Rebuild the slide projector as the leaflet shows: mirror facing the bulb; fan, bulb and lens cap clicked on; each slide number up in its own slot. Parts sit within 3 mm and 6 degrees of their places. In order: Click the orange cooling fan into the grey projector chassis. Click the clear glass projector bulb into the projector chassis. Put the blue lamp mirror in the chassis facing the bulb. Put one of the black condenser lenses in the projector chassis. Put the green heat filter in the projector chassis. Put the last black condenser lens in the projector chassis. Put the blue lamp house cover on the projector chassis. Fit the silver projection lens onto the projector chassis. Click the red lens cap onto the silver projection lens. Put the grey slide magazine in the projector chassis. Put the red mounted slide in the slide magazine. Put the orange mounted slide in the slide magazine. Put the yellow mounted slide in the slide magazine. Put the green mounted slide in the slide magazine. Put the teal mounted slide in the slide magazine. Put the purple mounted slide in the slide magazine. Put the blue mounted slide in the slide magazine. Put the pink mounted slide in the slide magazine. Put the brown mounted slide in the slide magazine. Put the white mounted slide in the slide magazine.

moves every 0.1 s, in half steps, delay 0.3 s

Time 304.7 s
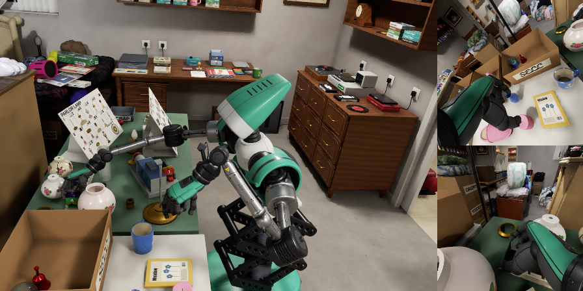C527 R366723542497577437401488489031t515514625i515577626m506543574r490540566l478539559e464683620 L486663452500600500595500532037t515489624i515417626m506457574r490460566l479461560e565673434

Rt501512498i501489498
Rt500513498i501488498m500500497r500500497l501500497
Rm500500497r500500497l501501498
Rm500500497l500501498
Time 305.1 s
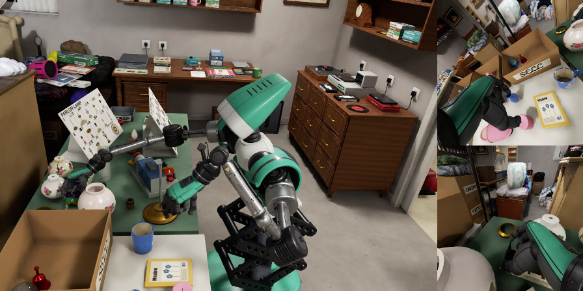C527 R366723543497577437401488489029t515515624i515576625m506544572r490540563l479539557e464683620 L486663452500600500595500532037t515489624i515417626m506457574r490460566l479461560e565673434

Rm500500497r500500497l500500498
Rm500500497l500500498
Rt501509499i501491499
Rt500503500i500497500m500500501r500500501l500501500
Rt500499500i500501500m500500502l500500501
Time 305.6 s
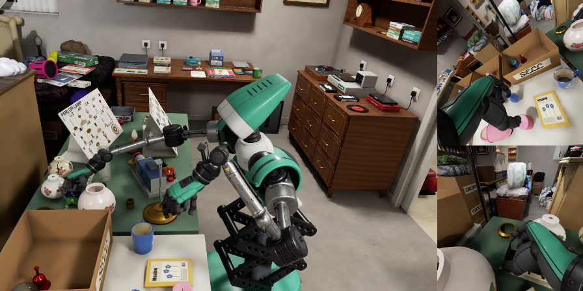C527 R366723543497577437401488489029t515516624i515576625m506544567r490540559l479540553e464683620 L486663452500600500595500532037t515489624i515417626m506457574r490460566l479461560e565673434

Rt500499500i500501500
Rt500498500i500502500
Rt500498500i500502500
Rt500498500
Rt500499500i500502500m500500502r500500502l500500502
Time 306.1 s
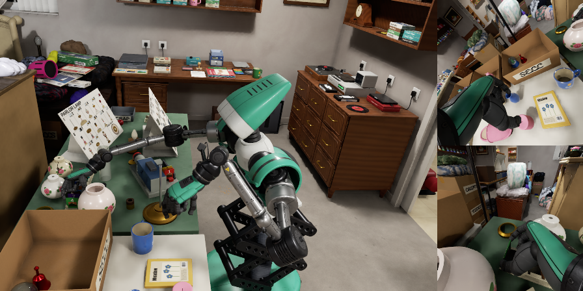C527 R366723543497577437401488489032t515514624i515578625m506544568r490540560l479540554e464683620 L486663452500600500595500532037t515489624i515417626m506457574r490460566l479461560e565673434

Ri500502500m500500504r500500503l501499502
R501500502m500500504r500501503l501499503
R500500503m500500503r500501503
Rm500500502r500500502l500500502
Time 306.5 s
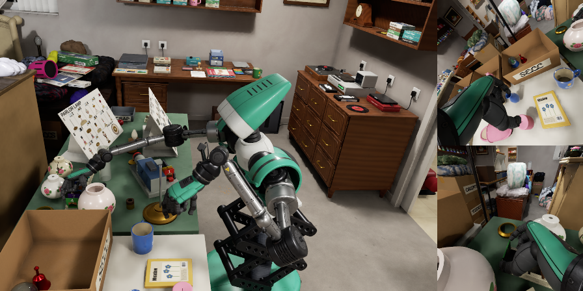C527 R366723542497577437401488489035t515512624i515580625m506544569r490540561l479540555e464683620 L486663452500600500595500532037t515489624i515417626m506457574r490460566l479461560e565673434

Rm500500502r500500502
Rl500500502
Rt500505500i500495500
hold
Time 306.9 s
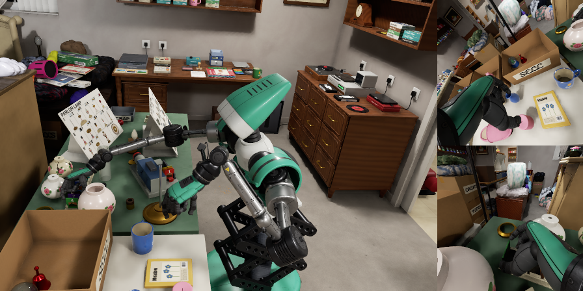C527 R366723543497577437401488489035t515512624i515581625m506543574r491540565l479539558e464683620 L486663452500600500595500532037t515489624i515417626m506457574r490460566l479461560e565673434

Rt500505500i500495500
Rt501500500i500499500
Rt501505500i501495500m500500499l500501499
Rt501509499i502490499m500500497r499500497l500500498
Rt500512498i501489498l501500497
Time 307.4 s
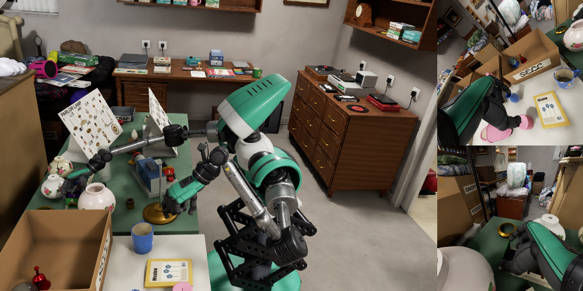C527 R366723543497577437401488489030t515515624i515578625m506543574r491541566l479539559e464683620 L486663452500600500595500532037t515489624i515417626m506457574r490460566l479461560e565673434

Rt500507499i500493499m500500497r500500497l501500497
Rt500507499i500493499m500500497r500500497
Rt500504500i500495500m500500497l500500498
Rt500501500i500499500m500500497r500500497l500500498
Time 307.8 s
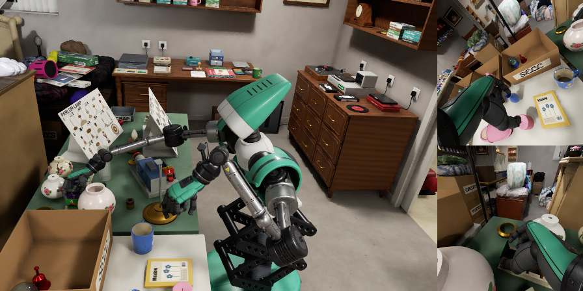C527 R366723543497577437401488489019t515523623i516569624m506544572r490540563l479539557e464683620 L486663452500600500595500532037t515489624i515417626m506457574r490460566l479461560e565673434

Rm500500497r500501498l500501498
hold
Rl500501500
Rt500499500i501500500m500500501
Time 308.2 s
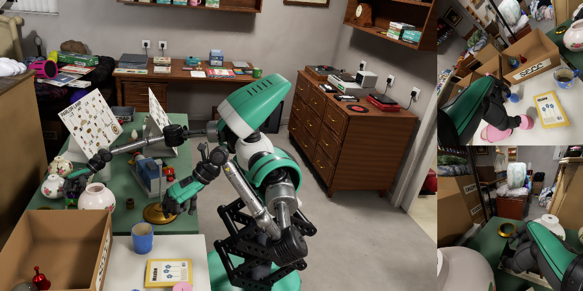C527 R366723543497577437401488489019t515523624i515569625m507544568r490540560l479539554e464683620 L486663452500600500595500532037t515489624i515417626m506457574r490460566l479461560e565673434

Rt500495501i500506501m500500504r500500502l500500502
Rt500489501i499512501m500500506r500500504l501498503
Rt500488500i499513500m500500506r500499503l500499505
Rt500492500m500500504r500500502
Rt500496500r500500502
Rl501500501
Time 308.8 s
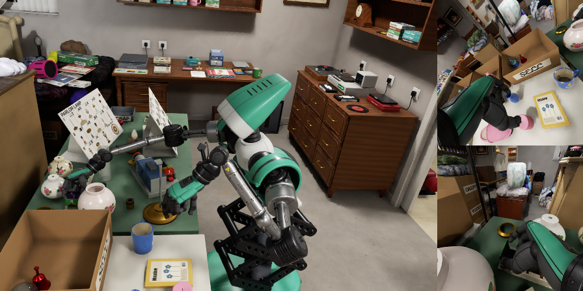C527 R366723543497577437401488489030t515516625i515578626m507543571r490541562l479539556e464683620 L486663452500600500595500532037t515489624i515417626m506457574r490460566l479461560e565673434

Rr500500502
R500490500
R500478500
R501462502
R503452500
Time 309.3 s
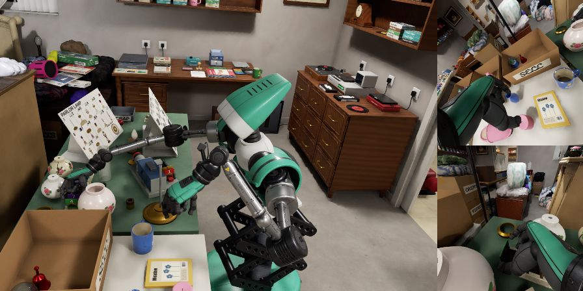C527 R366723543497577437401488489039t515510624i515583625m507543574r490541565l479539559e464683621 L486663452500600500595500532037t515489624i515417626m506457574r490460566l479461560e565673434

R500446500r500499501
R500446500
R500454500
R500466500
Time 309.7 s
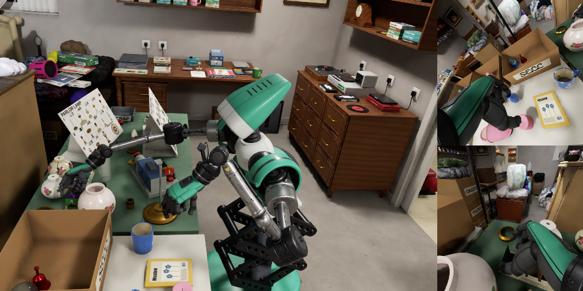C527 R367715543497577437401487490039t515510624i515583625m507543574r490541565l479539559e463679622 L486663452500600500595500532037t515489624i515417626m506457574r490460566l479461560e565673434

R500478500
Re498488504
hold
hold
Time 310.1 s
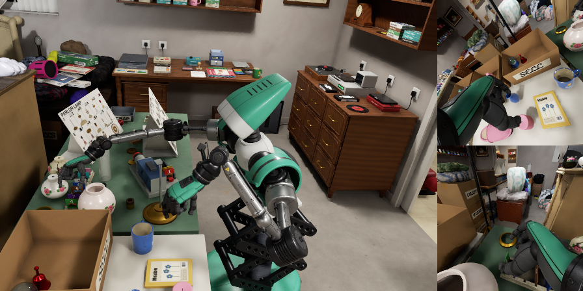C527 R367706543497577437401488489039t515510624i515583625m507543574r490540566l479539559e463676623 L486663452500600500595500532037t515489624i515417626m506457574r490460566l479461560e565673434

hold
hold
hold
hold
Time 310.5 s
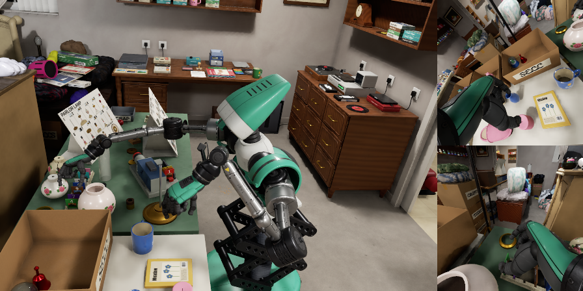C527 R366706543497577437401488489039t515510624i515583625m507543574r490540566l479539559e463675623 L486663452500600500595500532037t515489624i515417626m506457574r490460566l479461560e565673433

R501510494508502501500
R502524489517502502500
R502540489516500501500
R502552493510500500500
R502556499
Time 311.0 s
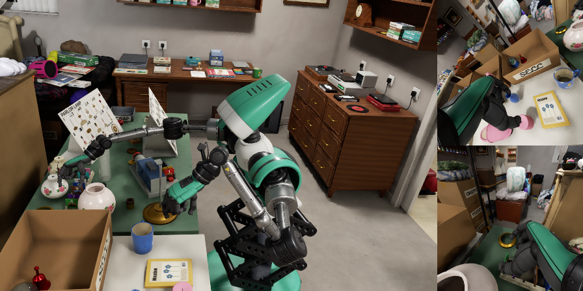C527 R367708542496581441401487489039t515510624i515583625m507543574r490540566l479539559e463674622 L486663452500600500595500532037t515489624i515417626m506457574r490460566l479461560e565673434

R500550500
R500538500
R500526500
R502514499
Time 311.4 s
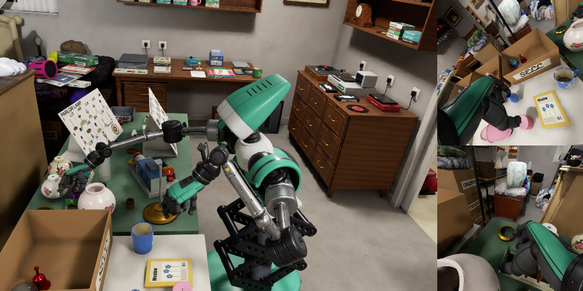C527 R367719541496583445401488489039t515510624i515583625m507543574r490540566l479539559e463678619 L486663452500600500595500532037t515489624i515417626m506457574r490460566l479461560e565673433

hold
hold
Rt500502500i500497500
Rt500505500i500495500
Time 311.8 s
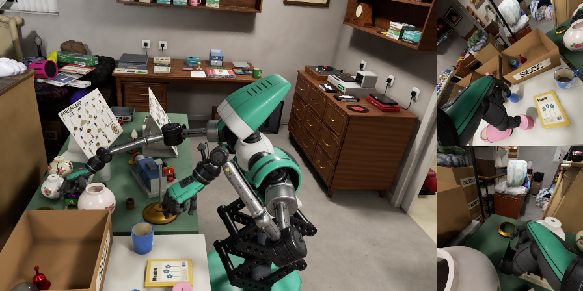C527 R367723541496583445401488489039t515510624i515583625m507543574r490540566l479539559e463680618 L486663452500600500595500532037t515489624i515417626m506457574r490460566l479461560e565673433

Ri500495500
Rt500504500i500495500
Rt500504500i500495500
Ri500495500
Rt500502500i500497500
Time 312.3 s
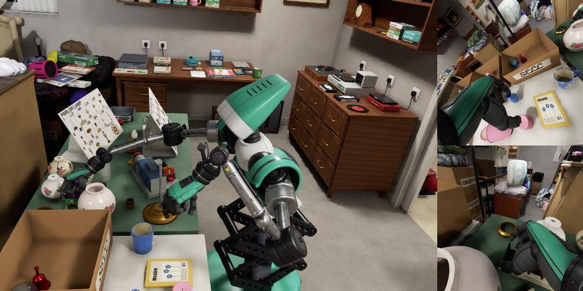C527 R367723541496583445401488489032t515514624i515579625m507543574r490540566l479539559e463680618 L486663452500600500595500532037t515489624i515417626m506457574r490460566l479461560e565673433

Rt501507499i501493499m500500498r500501498l500500498
Rt501511498i502489498m500500497r500500497
Rm500500497r500500497l501500497
Rt501513498i501488498m500500497r500500497
R500498500m500500497r500500497l501500498
Rm500500497r500500497l500500498
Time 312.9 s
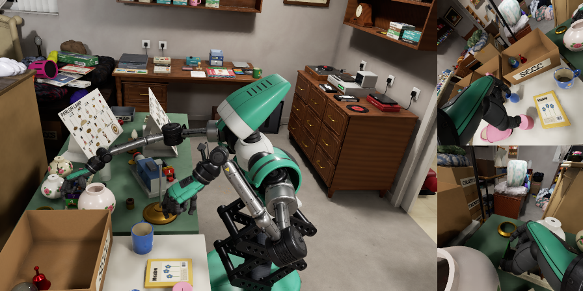C527 R367723541496583445401488489029t515515624i515575625m507543572r490540564l479539558e463680618 L486663452500600500595500532037t515489624i515417626m506457574r490460566l479461560e565673434

Rt501508499i501493499m500500497r500500497l500500498
Rt500505500i501495500m500500497r500500497l500500498
Rt499497502i499503502m500500507r499500506l500500505
Rt499498502i499503502
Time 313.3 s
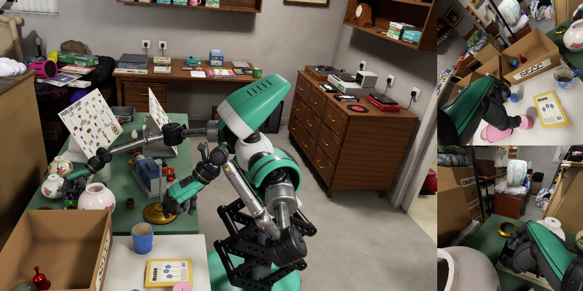C527 R367723541496583445401488489012t516527622i516564623m507543568r491540561l479539555e463680618 L486663452500600500595500532037t515489624i515417626m506457574r490460566l479461560e565673433

Rt499500501i499501501
Rt500504500i500497500
Rt500505500i500496500
Rt500504500
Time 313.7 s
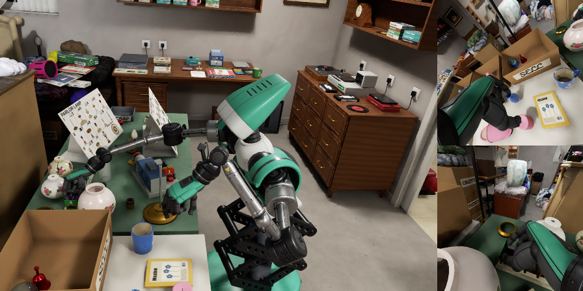C527 R367723541496583445401488489012t515527624i516565625m507543573r490540565l479539559e463680618 L486663452500600500595500532037t515489624i515417626m506457574r490460566l479461560e565673433

Rt500504500i500497500
Rt499503500i500496500
Rt499503500
Rt499493500i499507500
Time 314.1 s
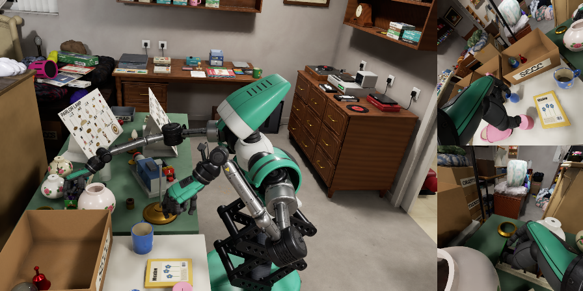C527 R367723541496583445401488489005t515532624i516561625m507543574r490540566l479539559e463680618 L486663452500600500595500532037t515489624i515417626m506457574r490460566l479461560e565673433

Rt500487500i499514500
Rt500482500i499518500
Rt501482500i500518500
Rt500487500i500513500
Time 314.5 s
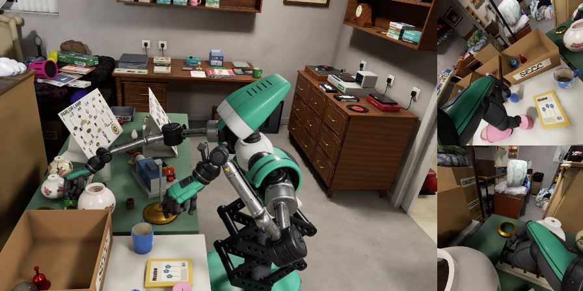C527 R367723541496583445401488489006t514531624i515562625m507544574r490540566l479539559e463680618 L486663452500600500595500532037t515489624i515417626m506457574r490460566l479461560e565673433

Ri500507500
Rt500497500
hold
hold
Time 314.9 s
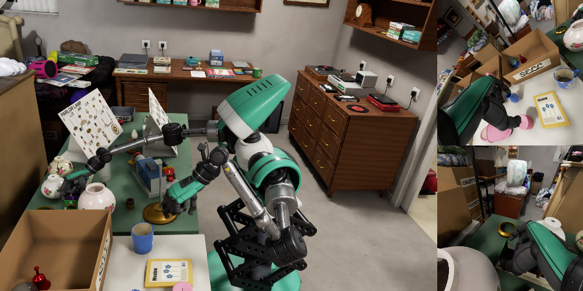C527 R367723541496583445401488489036t515512624i515583625m507544574r490540566l479539559e463680618 L486663452500600500595500532037t515489624i515417626m506457574r490460566l479461560e565673433

hold
R500494500
R500484500
R500470500
R500460500
